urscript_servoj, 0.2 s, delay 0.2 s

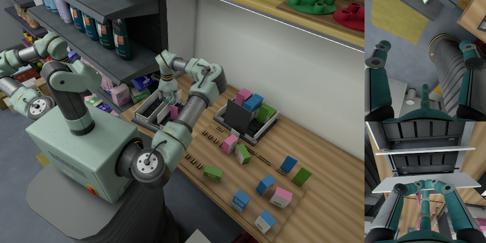R joints 104 7 -108 87 -102 92 -98, 497 17 123, 0 -3 -100, 83 -56 1, 0, tips 0 -7 146, 6 2 145, -9 6 147. L joints 110 89 -87 136 -122 133 -47, 272 401 205, 0 0 -100, 68 -74 0, 142, tips 0 82 147, 71 -41 147, -71 -41 147. Torso joints 382. Base. Camera -200 -450 929, 57 32 -75, 50 -87 1
servoj([1.8130, 0.1218, -1.8844, 1.5114, -1.7879, 1.5991, -1.7082]) # right
rq_move(255) # right
set_thumb([0.000, -0.007, 0.146]) # right
set_index([0.006, 0.002, 0.145]) # right
set_middle([-0.009, 0.006, 0.147]) # right
servoj([1.9240, 1.5559, -1.5220, 2.3765, -2.1338, 2.3274, -0.8258]) # left
rq_move(0) # left
set_thumb([0.000, 0.082, 0.147]) # left
set_index([0.071, -0.041, 0.147]) # left
set_middle([-0.071, -0.041, 0.147]) # left
set_torso([0.382])
set_base([0.000, 0.000, 0.0000])

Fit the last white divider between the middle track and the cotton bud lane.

servoj([1.7673, 0.1055, -1.9110, 1.5145, -1.8281, 1.5628, -1.6497]) # right
rq_move(245) # right
set_thumb([0.000, 0.007, 0.138]) # right
set_index([-0.012, -0.007, 0.133]) # right
set_middle([0.011, -0.006, 0.133]) # right
set_base([0.000, 0.000, 0.0001])
